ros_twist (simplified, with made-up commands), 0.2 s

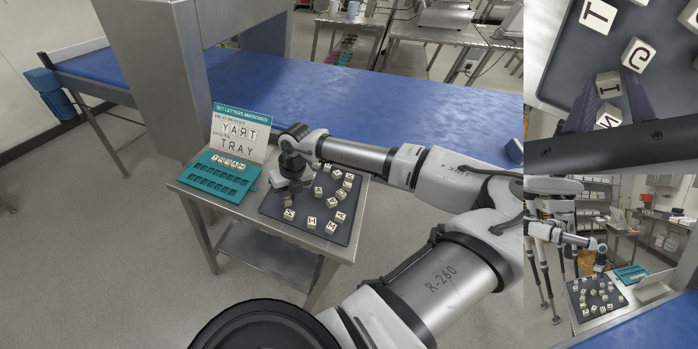R 666 -63 28, 1 0 -100, 34 -94 0, 33. Base. Head 2 46. Camera 251 2 559, 70 2 -72, 3 -100 0

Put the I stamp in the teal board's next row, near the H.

twist: {linear: {x: 0.000, y: 0.000, z: 0.000}, angular: {x: 0.00, y: 0.00, z: 0.00}}
gripper: {position: 0.000}
cmd_vel: {linear: {x: 0.000, y: 0.000}, angular: {z: 0.00}}
head: {pan: 0.00, tilt: 0.00}
